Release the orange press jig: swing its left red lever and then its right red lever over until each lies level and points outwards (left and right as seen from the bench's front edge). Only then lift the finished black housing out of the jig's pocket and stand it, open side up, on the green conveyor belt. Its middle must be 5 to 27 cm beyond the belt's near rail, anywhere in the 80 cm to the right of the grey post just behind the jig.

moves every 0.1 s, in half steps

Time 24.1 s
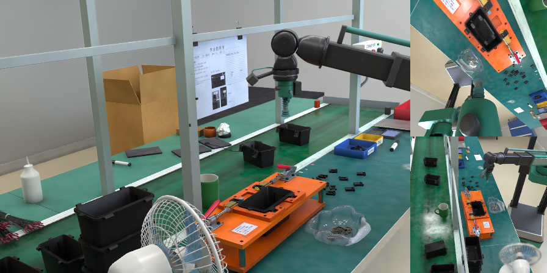C515 R548576559500600500459500591040e572534553

hold
R493508497503498503500
R481520494509494508500
R469532491517490512500
R462542488521488516500
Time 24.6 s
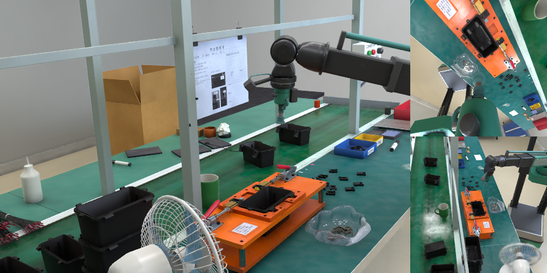C515 R544581557493599508454489588040e571538549

R456548485524486519500
R454548485524486519500
R455548487524486519500
R455548487524484521500
R456550485524484521500
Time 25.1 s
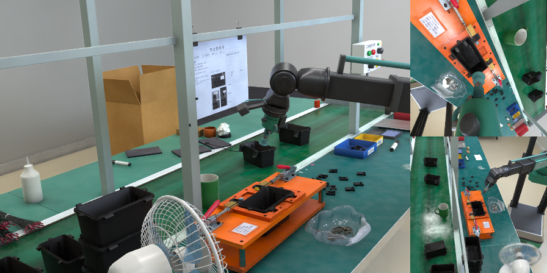C515 R532594554473592528447462576040e569552538

R454548485524486519500
R454550485524486519500
R455548487524486519500
R456548485524486519500
R456548485524486519500
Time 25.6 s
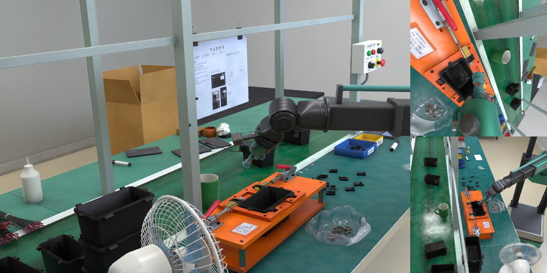C515 R519607550453577543448437557040e567569528

R456548485524486519500
R455548487524486519500
R459542489521486518500
R468534488516488513500
R482522492509494508500
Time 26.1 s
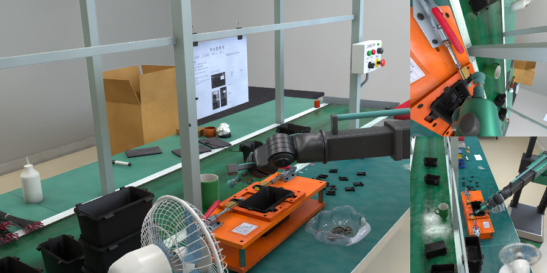C515 R509618546438560549453420538040e564587522

R492510499505498504500
R497504501
hold
hold
R490516502503500503500
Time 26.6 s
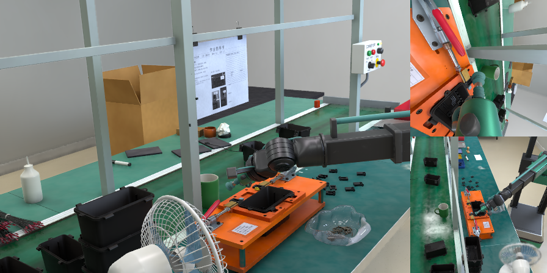C515 R508619547436559550454419536040e564589522

R478536506504500506500
R469552506506500507500
R466558507508500508500
R464552502507500509500
R466542494504500506500
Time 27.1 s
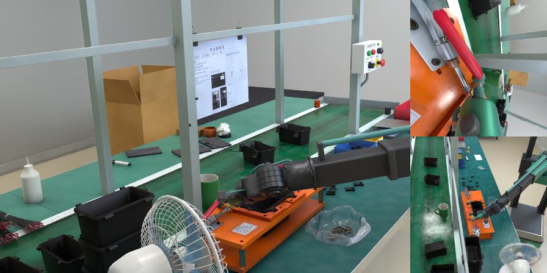C515 R500633548432551553460414532040e558603521

R469524482503500503500
R474508474
R478496471
R480490472
R476480470
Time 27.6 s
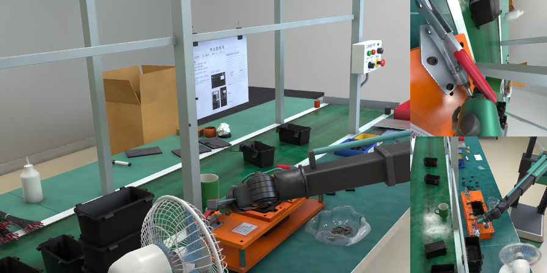C515 R493634541432550554461413531040e552607516

R473470467
R470462463
R464456456
R459460448
R457472444
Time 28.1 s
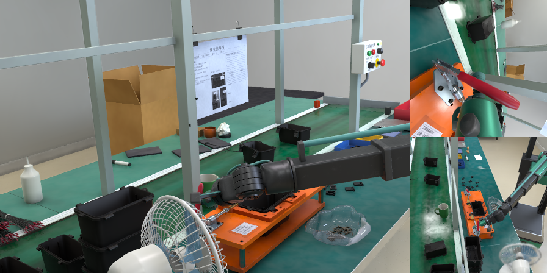C515 R484624529432550554461413531040e542598506

R454488441
R454502441
R454520441
R457534444
R465546454
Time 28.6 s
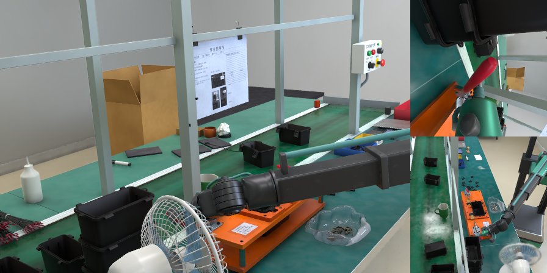C515 R472628514432550554461413531040e530600492

R471552461
R481546474
R490532487
R496512494
R499496497
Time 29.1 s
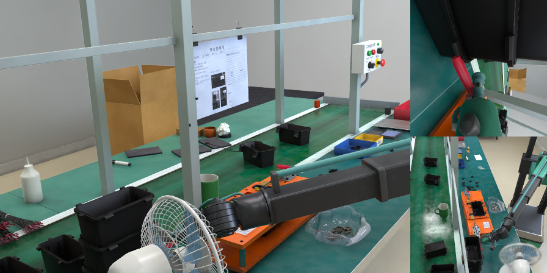C515 R468636509432550554461413531040e525609487

R500492500
hold
hold
hold
R500478500
R501456503
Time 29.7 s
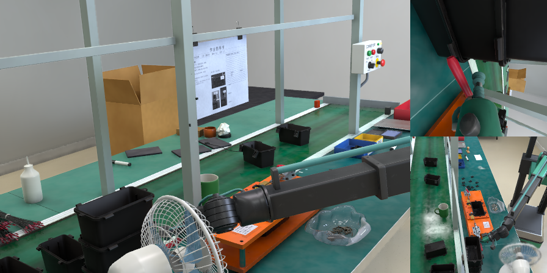C515 R468632509432550554461413531040e525606487

R505434504
R510426511
R525440528
R542462549
R560482567
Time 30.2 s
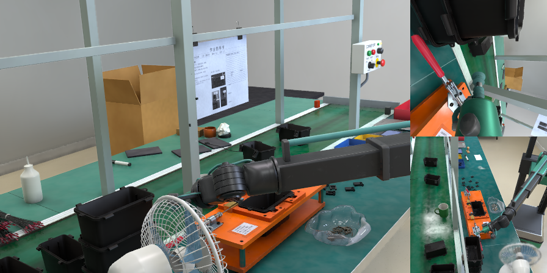C515 R475618517432550554461413531040e531592492

R571496578
R575502584
R576502587
R574502582
R575502583
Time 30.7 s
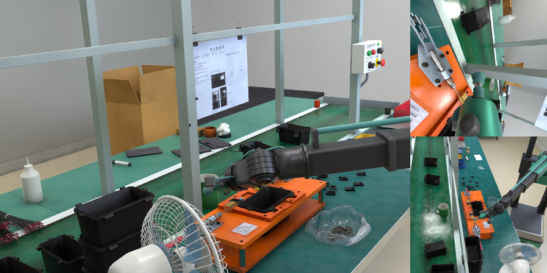C515 R495618540432550553461413531040e551592512

R575502584
R573502584
R574502582
R575502583
R576502585
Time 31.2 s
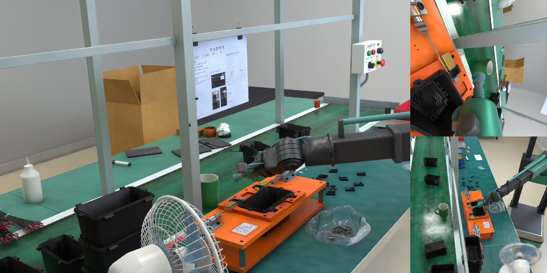C515 R516619562432550553461413531040e571592532

R573502584
R573502584
R574502582
R575502583
R573502579
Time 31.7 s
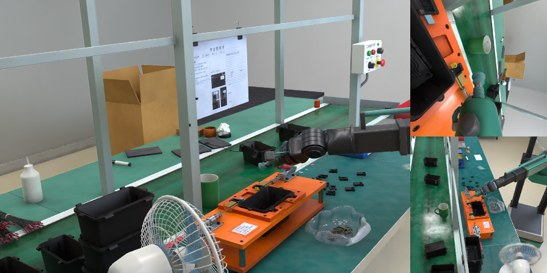C515 R536619585432550553461413531040e591593551

R553500560
R536500542
R517500521
R509500510
hold
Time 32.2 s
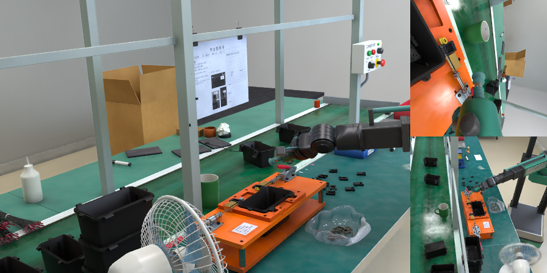C515 R543619593432550554461413531040e599593559

hold
hold
R496516509
R496536520
R494552530
R493560536
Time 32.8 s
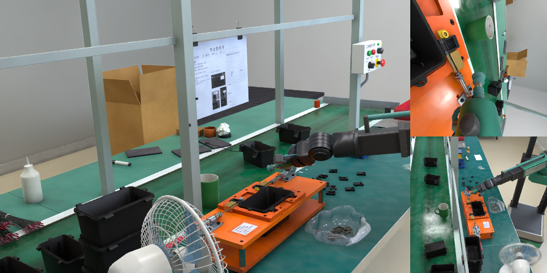C515 R542628598432550554461413531040e598598562

R497552538
R506542537
R515522535
R521506531
R522496529
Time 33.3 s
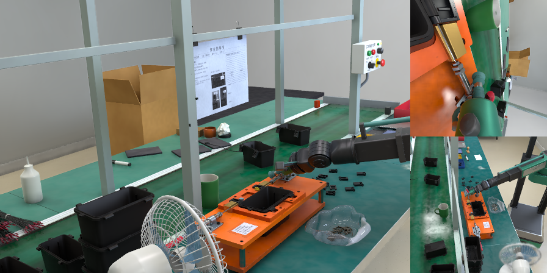C515 R545635607432550554461413531040e600606571

R521490527
R520480528
R523472532
R530462537
R536456544
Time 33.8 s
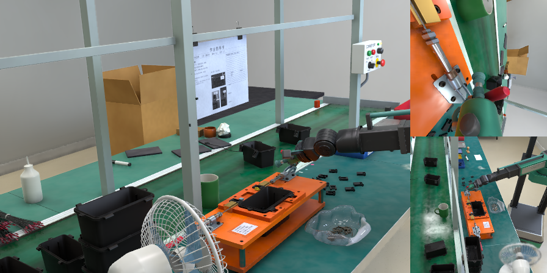C515 R552628616432550554461413531040e606601577

R541462552
R543474556
R544488558
R546502561
R544520558
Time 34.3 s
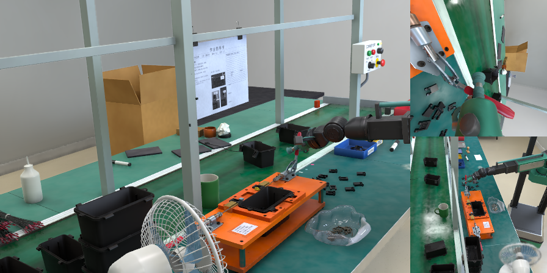C515 R564624631432550554461413531040e616596590

R542534555
R537546546
R529552534
R518544523
R510532513
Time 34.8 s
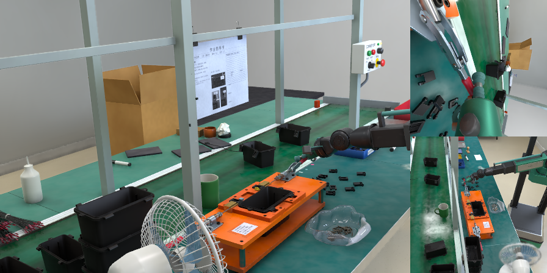C515 R572635641432550554461413531040e623606599

R504510506
R502496501
R500494500
hold
hold
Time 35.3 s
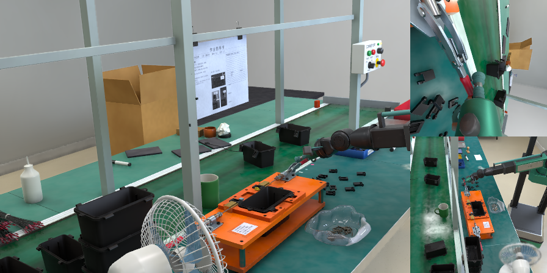C515 R572636641432550554461413531040e624606600

R500480500
R501456498
R498436495
R496428489
R490440478495500496500
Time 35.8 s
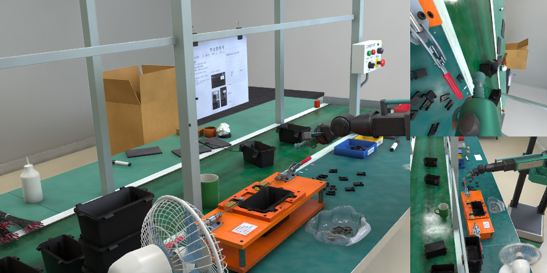C515 R571621640432551553460414531040e624596599

R483458464491500490500
R475480446486500481500
R469492430482500477500
R463496419479500473500
R460500411478500471500
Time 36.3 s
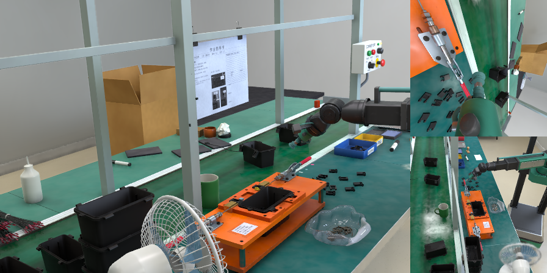C515 R563617622445571544444429544040e613583589

R459500408477500473500
R458500406477500473500
R458500406478500471500
R457500407478498471500
R459500408477498473500
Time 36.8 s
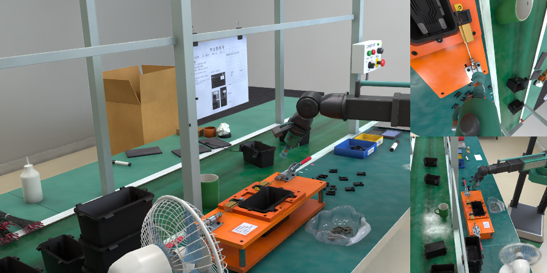C515 R552617597466590527429457555040e593575575

R459500408477500473500
R459500408478500471500
R460502415478500471500
R468504432479500473500
R475510448482500477500
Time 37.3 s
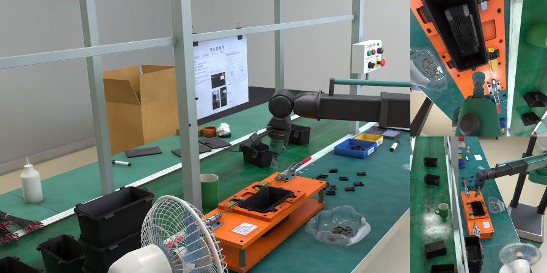C515 R542618575491599508422488561040e572571564

R473524447486500483500
R467538445490500489500
R471540455492500492500
R481532472495500496500
R491520485497500497500
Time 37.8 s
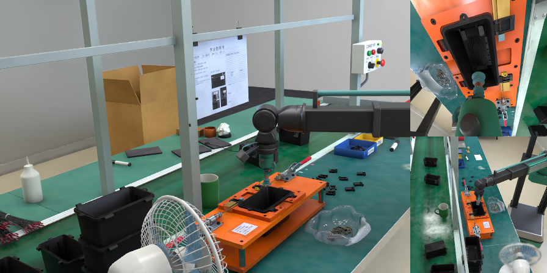C515 R536626564500600500421499562040e560578558

R496510494
hold
hold
hold
R500520500500500500460
R500544500
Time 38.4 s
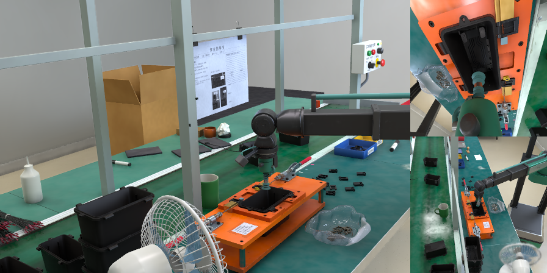C515 R535630563500600500421500562040e559580557

R500564500
R500576500
R500582500
R500582500
R500560500
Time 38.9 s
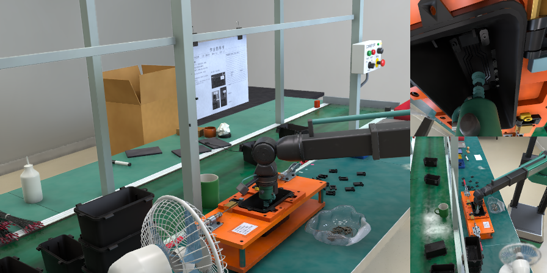C515 R535651563501600500421500562000e559598557

R500540500
R500528500
R500520500
R500510500
hold
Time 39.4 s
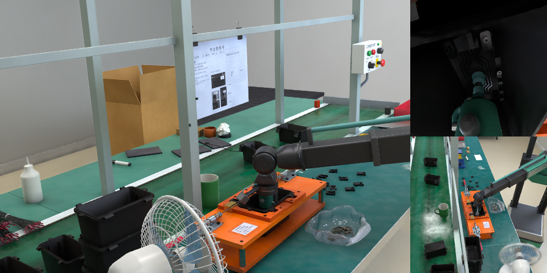C515 R535656563500600500421500562000e559604557

hold
R500490500
R500470500
R500442500
R500422500
R500414500
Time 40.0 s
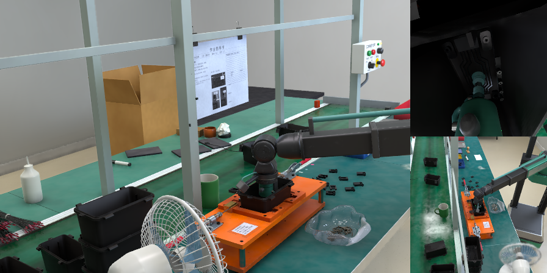C515 R535645563500600500421500562000e559594557

R501412503
R504416511
R509432525
R516460555
R524480580
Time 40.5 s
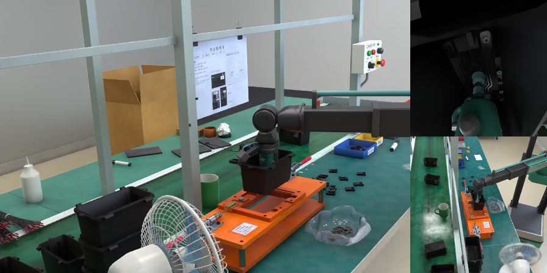C515 R537626570500600500421500562000e561578563

R529494595
R531498605
R532500607
R532500607
R532500607500502500500
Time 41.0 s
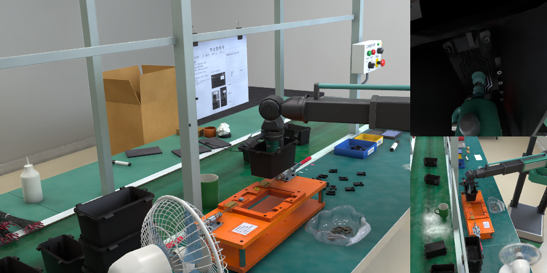C515 R546626597500600500421500562000e568577587

R534500608
R534500608
R530498607
R522498610
R511498611
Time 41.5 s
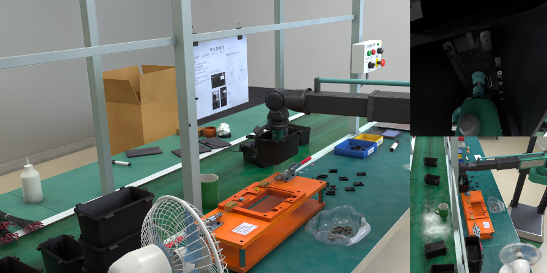C515 R554626626500600499422501563000e575577613

R490500609502502501500
R470500605
R450500596
R435500585
R422502580
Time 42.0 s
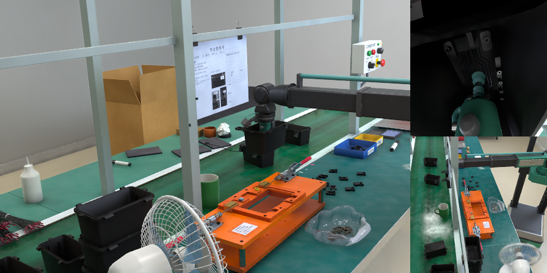C515 R544626654500600500423500563000e564578638

R421508573500502500500
R433526560
R450548546
R469568526
R486580512
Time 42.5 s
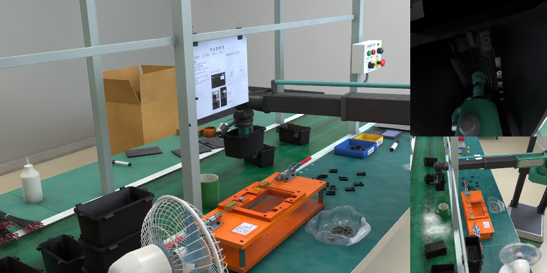C515 R529636668500600500423500564000e548587653

R497586503
R499582502
R500576500
R500564500
R500542500
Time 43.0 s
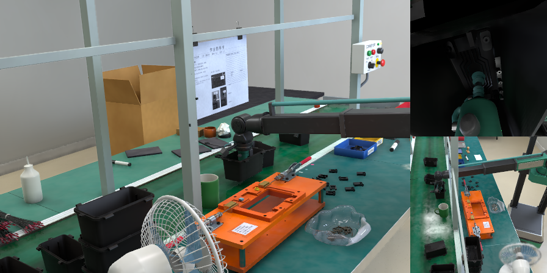C515 R528657669500600500423500564000e548606654

R501524498
R501516498
R500514500
R500508500
hold
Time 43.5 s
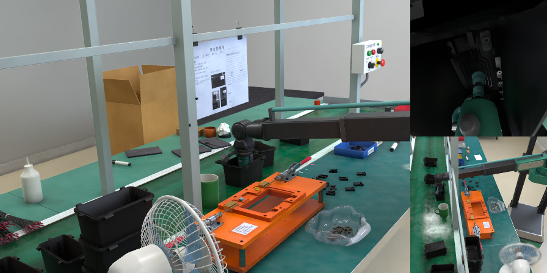C515 R528661669500600500423500564000e548610654

hold
R500504500500500500530
R500500500
R500496500
R500490500
R500474500
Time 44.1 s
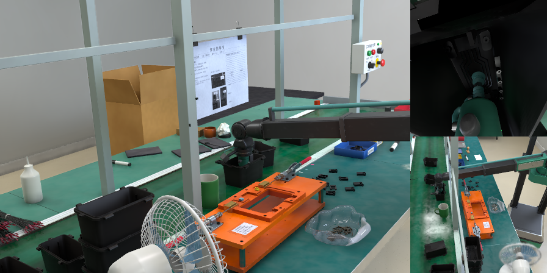C515 R528661669500600500423500564040e548609654

R500456500
R500432500
R500412500
R500404500
R501404498
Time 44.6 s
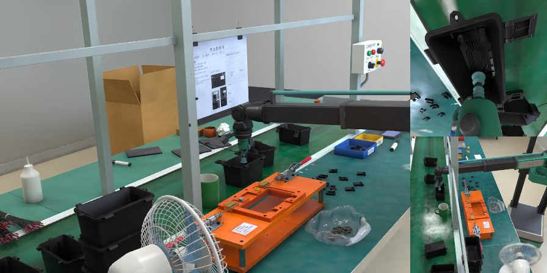C515 R528642669500600500423500564040e548592653

R511412490
R524424480
R533450475
R530470476
R518488484
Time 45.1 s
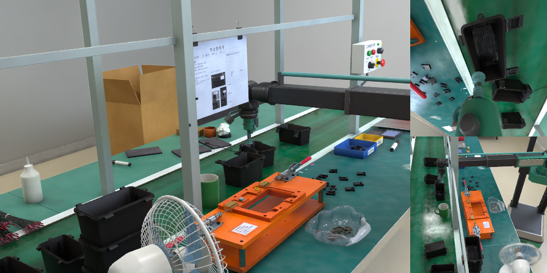C515 R534624664500600500423500564040e554576649

hold
R500500500
hold
hold
hold
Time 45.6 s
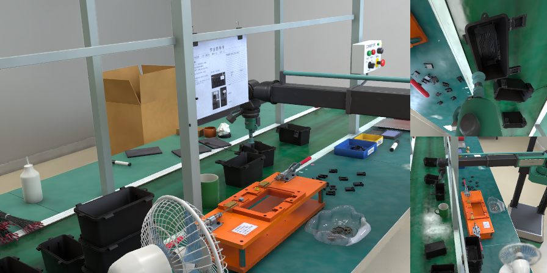C515 R535624663500600500423500564040e555576648

hold
hold
hold
hold
hold
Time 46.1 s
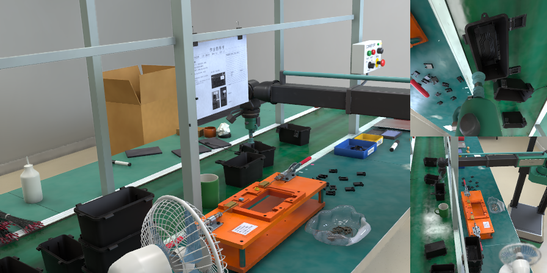C515 R535624663500600500423500564040e555576648

done
